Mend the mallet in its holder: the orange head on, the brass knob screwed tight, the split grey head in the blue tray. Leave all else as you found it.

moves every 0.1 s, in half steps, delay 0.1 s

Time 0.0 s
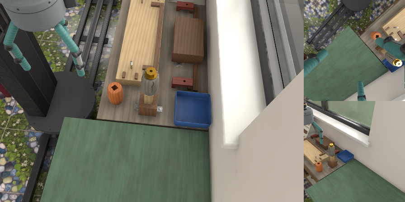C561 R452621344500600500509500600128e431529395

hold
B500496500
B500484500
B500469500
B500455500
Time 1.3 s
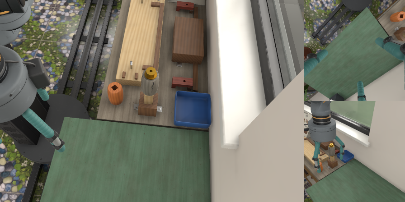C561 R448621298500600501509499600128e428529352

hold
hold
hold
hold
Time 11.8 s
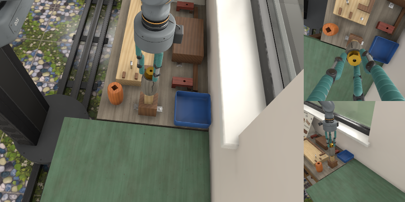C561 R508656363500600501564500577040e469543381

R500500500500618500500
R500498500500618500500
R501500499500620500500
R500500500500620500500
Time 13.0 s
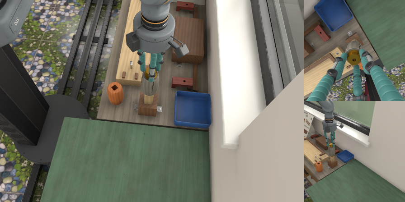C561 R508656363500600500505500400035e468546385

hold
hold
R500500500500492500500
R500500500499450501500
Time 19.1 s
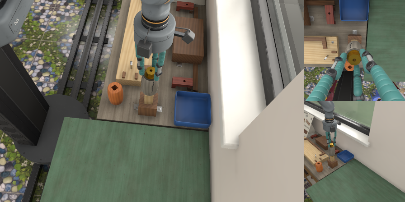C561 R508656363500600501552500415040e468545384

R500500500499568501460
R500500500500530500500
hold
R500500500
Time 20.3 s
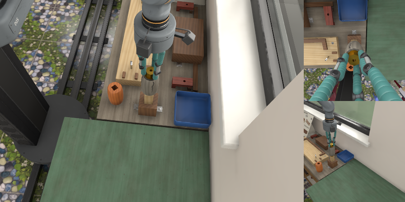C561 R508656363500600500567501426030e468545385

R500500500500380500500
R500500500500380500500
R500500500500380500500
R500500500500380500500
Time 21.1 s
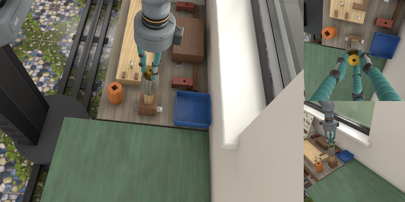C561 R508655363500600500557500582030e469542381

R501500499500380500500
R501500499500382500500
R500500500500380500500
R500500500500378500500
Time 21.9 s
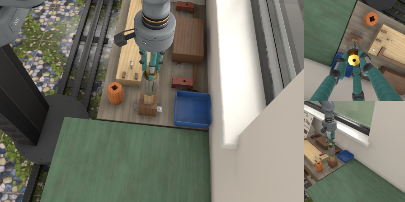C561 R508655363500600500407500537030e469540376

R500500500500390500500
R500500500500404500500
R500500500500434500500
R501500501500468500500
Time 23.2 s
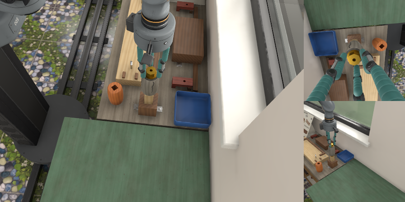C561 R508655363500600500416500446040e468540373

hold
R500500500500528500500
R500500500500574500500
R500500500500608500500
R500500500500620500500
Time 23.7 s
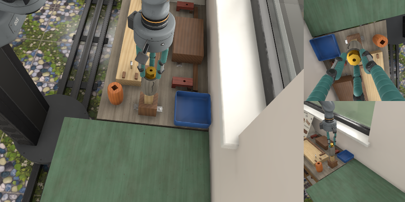C561 R508655363500600500405500468040e468540374

R500500500500620500500
R500500500501620501500
R500500500501620501500
R500500500500620500500
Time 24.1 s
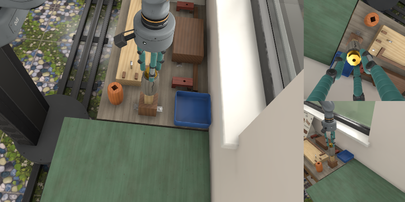C561 R508655363500600500416500554040e469540376

R500500500500620500500e499504520
R500500500500622500500
R500500500500618500500
R500500500500620500500
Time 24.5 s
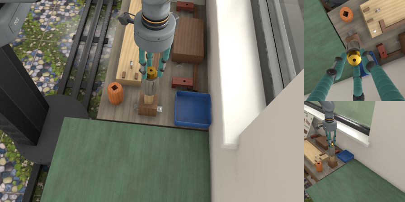C561 R508655363500600500491500600040e469541379

R499500499500620500500
R500500500500620500500
R500500500500620500500
R500500500500620500500
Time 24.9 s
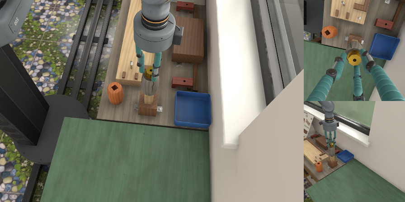C561 R508655363500600500572500570040e469542381

R500500500500618500500
R500500500500620500500
R500500500500620500500
R500500500500620500500
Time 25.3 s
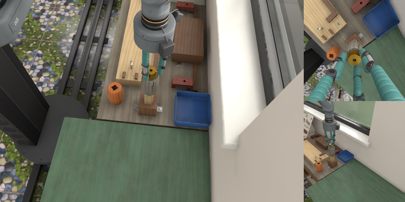C561 R508655363500600501599500487040e468544383

R500500500500620500500
R500500500500618500500
R500500500500610500500
R500500500500596500500
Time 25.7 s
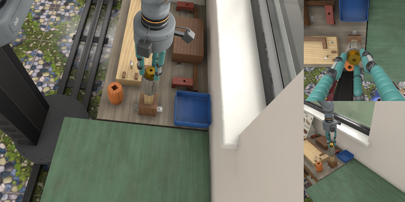C561 R508655363500600500552500415040e468545385

R500500500500568500460
R500500500499530501500
R500500500499506501500
hold
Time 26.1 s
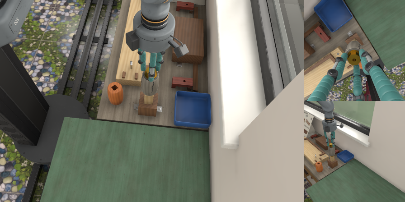C561 R508655363500600500504500400033e467546386

R500500500
hold
R500500500500474500500
R500500500500426500500
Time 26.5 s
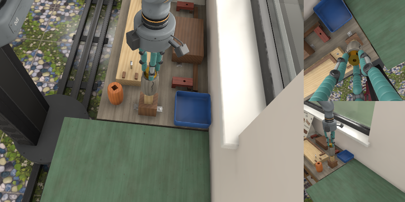C561 R508655363500600500505500400030e468546386

R500500500500392500500
R500500500500382500500
R500500500500380500500
R500500500500380500500
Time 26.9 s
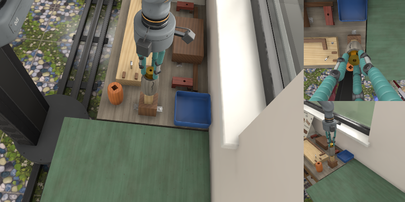C561 R508655363500600500567500426030e468544385

R500500500500378500500
R500500500500380500500
R500500500500380500500
R500500500500382500500
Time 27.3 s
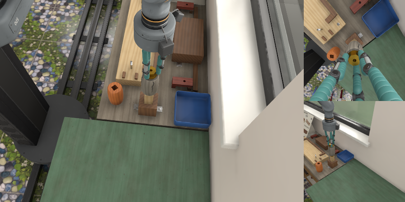C561 R508655363500600500600500507030e468543383

R501500499500380500500
R500500500500380500500
R500500500500380500500
R500500500500380500500
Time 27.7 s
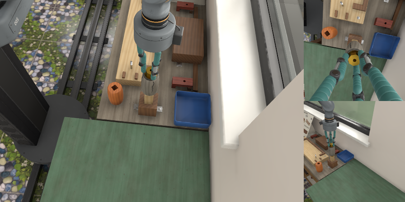C561 R508655363500600500557500582030e469542380

R500500500500380500500
R500500500500380500500
R500500500499380499500
R501500501499380499500e499498499
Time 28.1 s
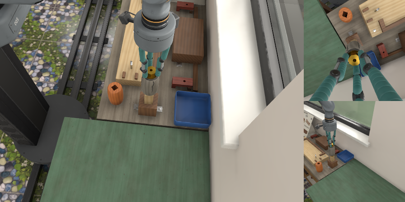C561 R508655363500600500472500596030e469541378

R501500501500378500500
R501500501500380500500
R500500500500380500500
R500500500500380500500
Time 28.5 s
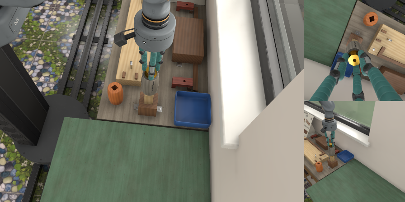C561 R508655363500600500407500538030e469540377

R500500500500388500500
R500500500500404500500
R500500500501434499500
R500500500501470499500
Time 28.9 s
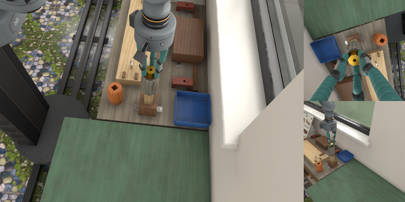C561 R508655363499600500409499458030e468540374

hold
hold
R501500501500500500500
hold
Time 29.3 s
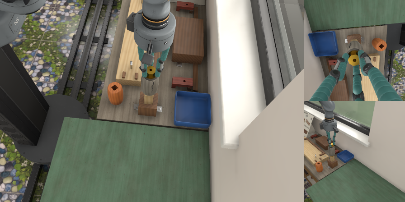C561 R508655363500600500416500446030e468540374

R500500500500500500510
hold
hold
hold
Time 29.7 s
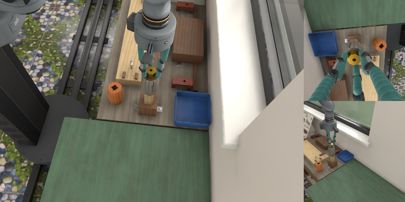C561 R508655363499600500416500446038e468540374

hold
hold
R500500500500526500500
R500500500501574499500
R500500500501608499500
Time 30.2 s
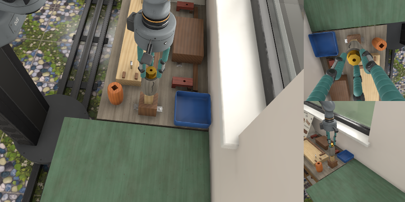C561 R508655363500600500412500452040e468540374

R501500501500618500500
R501500501500620500500
R500500500500622500500
R499500499500620500500
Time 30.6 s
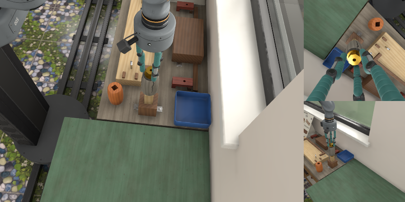C561 R509655363500600500406500534040e468540376

R500500500500620500500
R499500501501620501500
R500500500501620501500
R501500499500620500500
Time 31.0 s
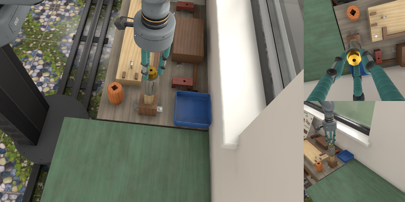C561 R508655363500600500468500595040e469541378

R500500500500620500500
R500500500500620500500
R500500500500620500500
R500500500500620500500
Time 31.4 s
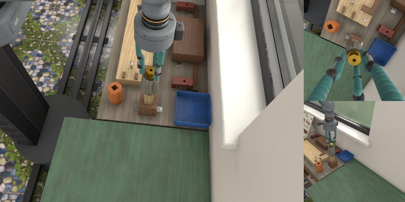C561 R509655363500600500555500584040e469542380

R500500500500620500500e496508517
R499500501500618500500
R499500501500620500500
R500500500499620501500
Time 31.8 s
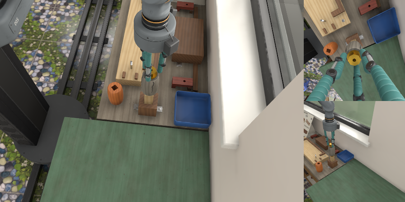C561 R508655363500600501599500510040e468543383

R501500499499620501500
R500500500500620500500
R500500500500618500500
R500500500500610500500
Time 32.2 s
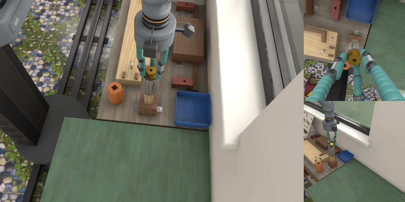C561 R508655363500600501569501428040e468545384

R500500500500596500500
R500500500500566500460
R500500500499530501500
R500500500
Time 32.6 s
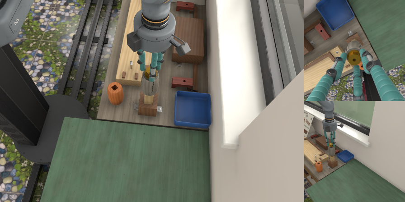C561 R508655363500600501508501400039e467546386

R500500500499500499500
hold
R500500500500500500500
hold
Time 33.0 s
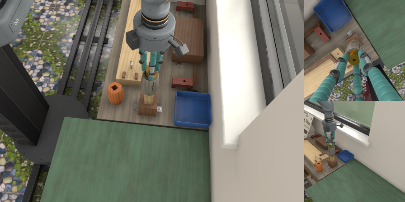C561 R508655363500600500504500400030e467546386

hold
R500500500500472500500
R500500500500426500500
R500500500500392500500
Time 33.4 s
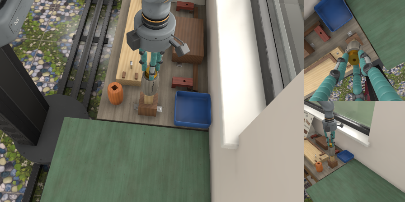C561 R508655363500600500512500401030e468546386

R500500500500382500500
R500500500500380500500
R500500500500380500500
R500500500500380500500
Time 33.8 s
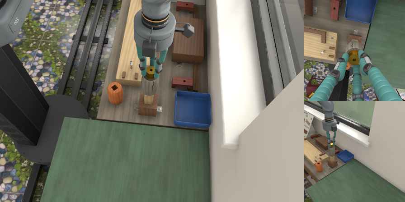C561 R508655363500600500582500443030e468544384

R500500500500380500500
R500500500500380500500
R500500500500380500500
R500500500500380500500
